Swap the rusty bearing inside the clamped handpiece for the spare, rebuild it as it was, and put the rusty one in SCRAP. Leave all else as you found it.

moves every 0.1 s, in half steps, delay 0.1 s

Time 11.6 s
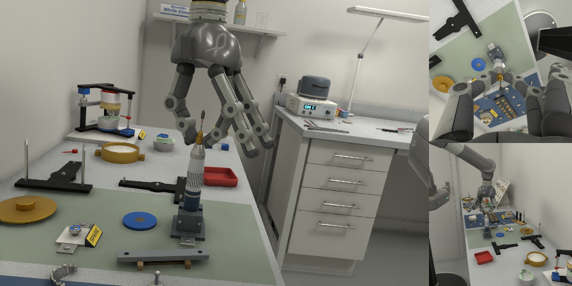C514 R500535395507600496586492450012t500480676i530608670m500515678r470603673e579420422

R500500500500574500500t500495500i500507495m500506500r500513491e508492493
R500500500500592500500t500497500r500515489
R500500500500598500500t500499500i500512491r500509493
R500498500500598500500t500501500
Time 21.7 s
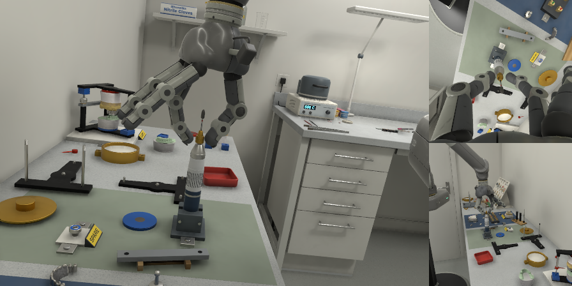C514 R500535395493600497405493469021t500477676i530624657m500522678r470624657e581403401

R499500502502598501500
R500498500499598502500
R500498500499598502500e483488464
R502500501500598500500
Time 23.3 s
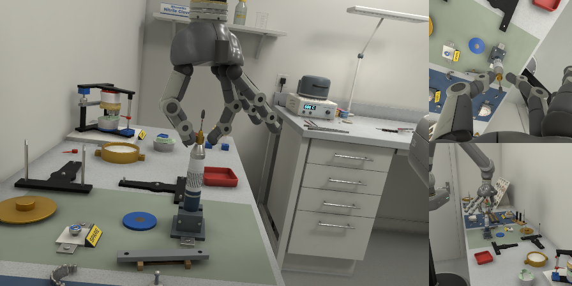C514 R501535395507600503591492541021t500477676i530624657m500522678r470624657e566397378

R502500501500534500500
R500500500500510500500
hold
hold
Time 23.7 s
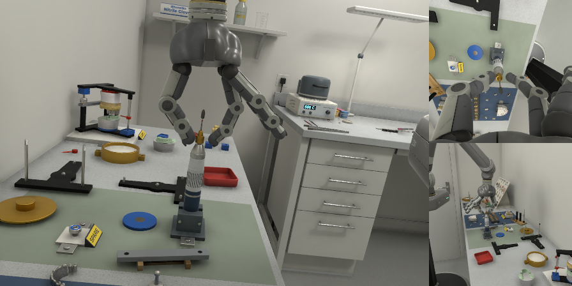C514 R501535395508600501599492511021t500477676i530624657m500522678r470624657e565397377

hold
Rt500505500m500495500
hold
Rm500494500
Rt500499500m500494500
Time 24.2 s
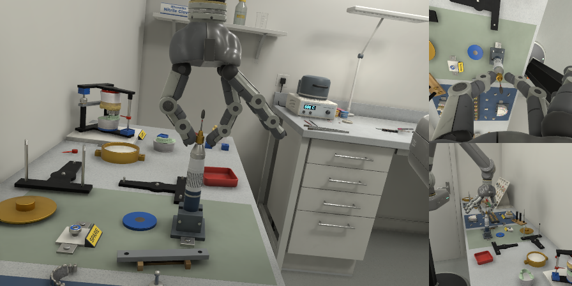C514 R500535395508600501599492512015t500480676i530624657m500518678r470624657e565397377

Rm500494500
Rm500494500
Rt500505499i500500501m500494498
Rt500513495i500496504m500484492r500497503
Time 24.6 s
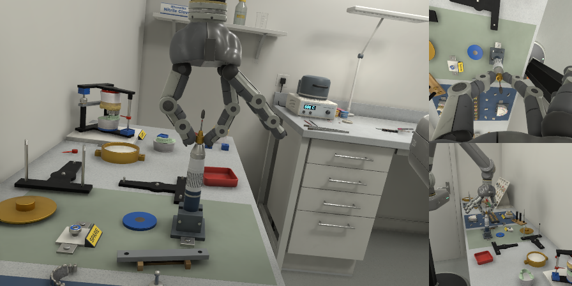C514 R501535395508600501599492512011t500478676i530624657m500513679r470624657e565397377

Rt500520492i500493506m500474486r500494505
Rt500521490i500493506m500471483r500492506
R500498500500488500500t500521491i500492506m500470484r500492506
R500498500500466500500i500492506r500492506
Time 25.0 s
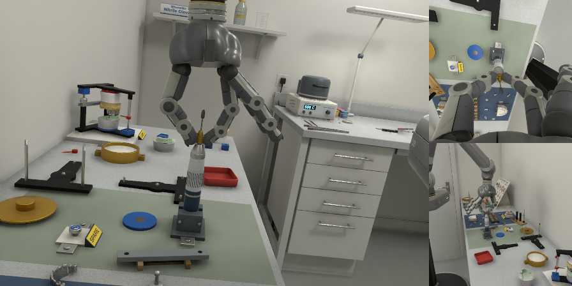C514 R501535395508600501599492513007t500482675i530618662m500511678r470618662e564397377

R500496500500440500500i500492506r500492505
R500496500500414500500i500492505r500492505e513498509
R500498500500398500500i500492505r500492505
R500496500500394500500i500492505r500493504
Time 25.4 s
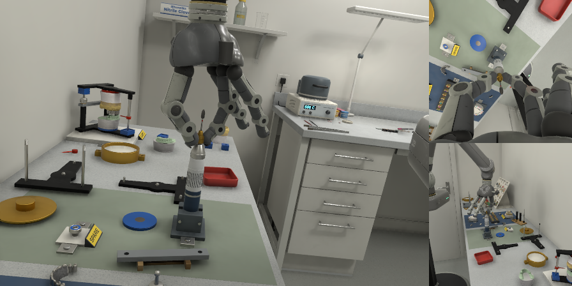C514 R500535395506600505579492561006t500482675i530608669m500512678r470608668e566397378

R500496500500394500500i500492505r500493504
R500498500500394500500r500493504
R500496500500396500500e522496514
R500496500500398500500i500499500r500495503
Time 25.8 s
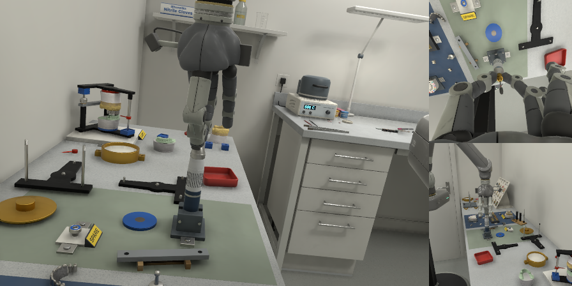C514 R500535395501600508509492599006t500482675i530600675m500512678r470600673e569397380

R502498501498400499500m500470483r500495503
R500496500498402499500
R500496500500404500500i500497501
R500498500499404502500e523506529
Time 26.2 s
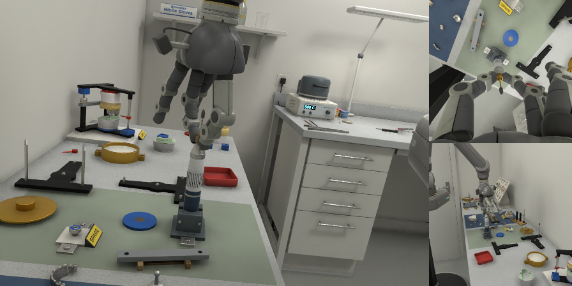C514 R500535395496600506438492578006t500482675i530599674m500512678r470595676e573397383

R500496500500404500500
R502496501500402500500i500497501
R500498500498400499500e522516551
R500496500498400499500
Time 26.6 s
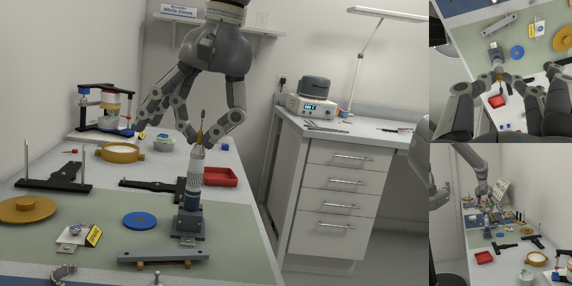C514 R500535395492600502401492515006t500482675i530595676m500512678r470594677e577398390

R500496500500400500500
R500498500500400500500e517528557
R500496500500398500500
R500496500500398500500
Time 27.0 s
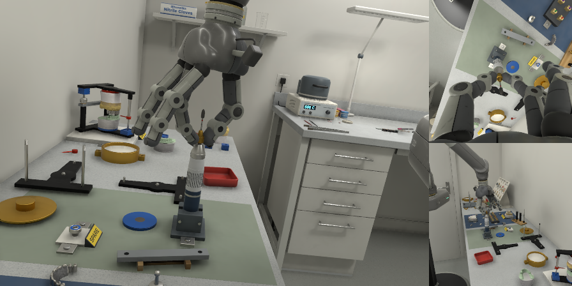C514 R500535395493600495419492442006t500482675i530594676m500511678r470594677e581403402

R500498500500400500500e506536551
R500496500500400500500
R500496500500398500500
R500498500503398499500
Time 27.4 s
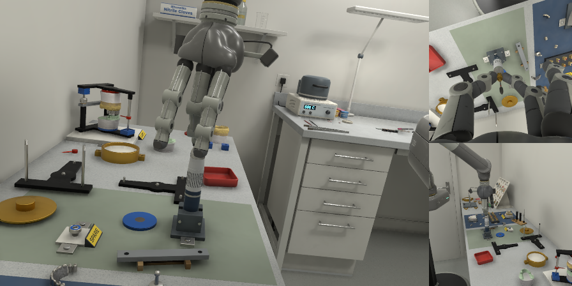C514 R500535395498600492482491402006t500482675i530594676m500512678r470594677e583411414

R500496500503400499500e491528529
R500496500500400500500
R500496500500398500500
R500496500500406500500
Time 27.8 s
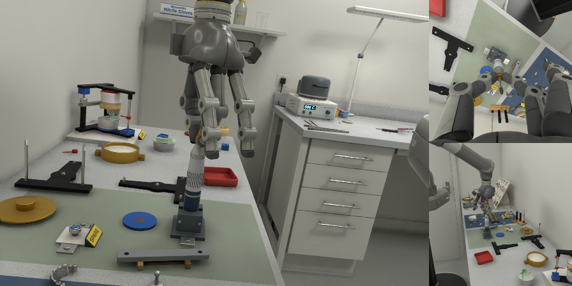C514 R501535395504600493556492418006t500482675i530594676m500512678r470594677e582418421

R500496500501426498500
R500496500500450500500
R500498500502476501500
hold
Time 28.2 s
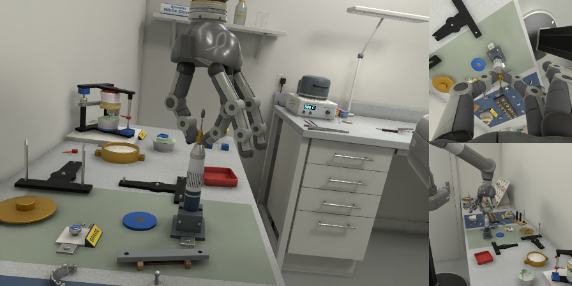C514 R501535395507600496589492454006t500482675i530594676m500512678r470594677e580420423

R500496500500500500500
hold
Rt500516494m500475487r500499500
Rt500513495m500478489
hold
Rr500501500
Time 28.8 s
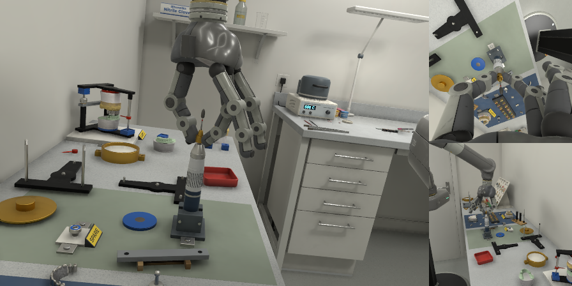C514 R501535395507600496589492455007t500482676i530594676m500512678r470595677e580420422

hold
Rt500512495m500481491
Rt500505498m500492497r500499500
R500498500500502500500t500499500m500501500
Rt500498500m500501500
R501498498500504500500t500497500m500502500
R501496498500520500500t500496500m500503499e504500500
R500494500500542500500t500495500i500513494m500507499r500513494
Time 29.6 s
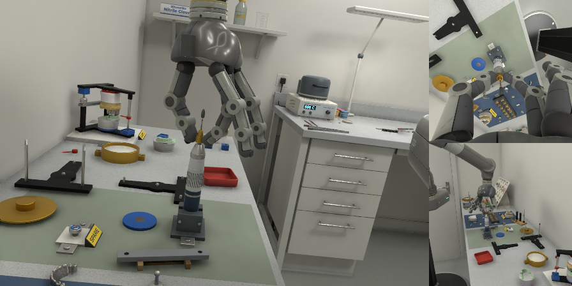C514 R501534395507600496588492453012t500479676i530594676m500514679r470593677e580420422

R500494500500570500500i500517491r500517491
R500492500500592500500t500499500i500517490r500517491
R500492500500602500500t500501500i500516489r500516489e514478483
R500494500500602500500t500502500i500514489r500515489e513478480
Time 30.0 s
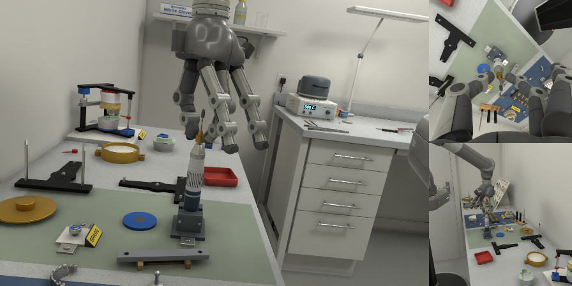C514 R500533395504600493555492417022t500475676i530609669m500521678r470609669e582417420

R500496500500600500500i500511492r500511491
R500498500500600500500i500506495
R500498500500598500500r500502498
R500500500500598500500r500504496
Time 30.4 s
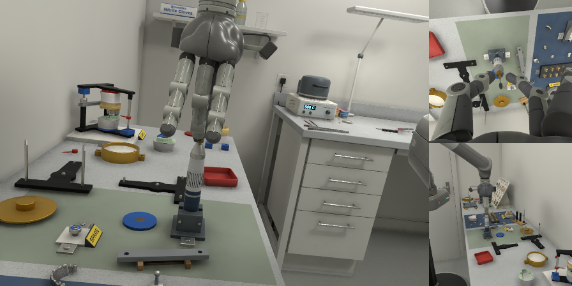C514 R500532395499600493481492402021t500477676i530624658m500521678r470622660e584411413

R500500500499600502500e500468454
R500498500499600502500
R502498501500600500500
R500500500500598500500
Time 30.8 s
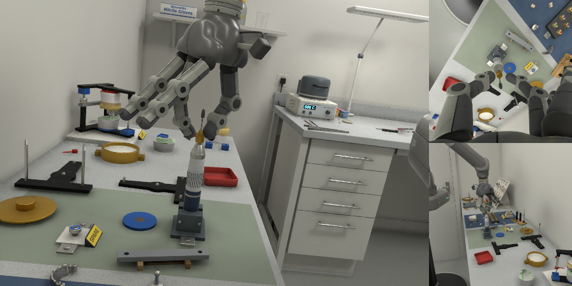C514 R500532395493600495418492443021t500477676i530624657m500521678r470622660e583403403

R498500499500598500500e485478448
R500500500500600500500
R502500501500598500500
R500498500500598500500
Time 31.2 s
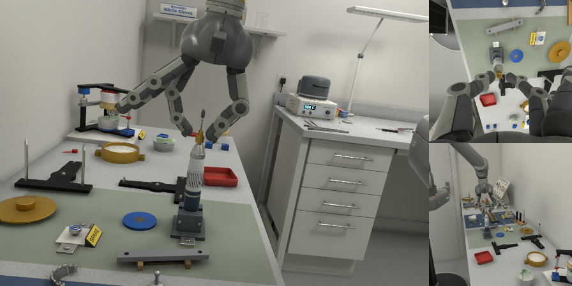C514 R500532395493600501401492515021t500477676i530624657m500521678r470622660e579398391

R501500498500600500500e483490468
R500500500500600500500
R502500501500598500500
R500498500502598501500
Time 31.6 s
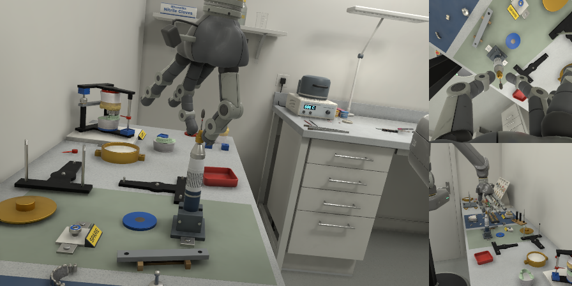C514 R500532395496600506439493579021t500477676i530624657m500521678r470622660e575396383

R500498500502600501500
R500500500500600500500e483502493
R500502500500600500500
R500502500500602500500
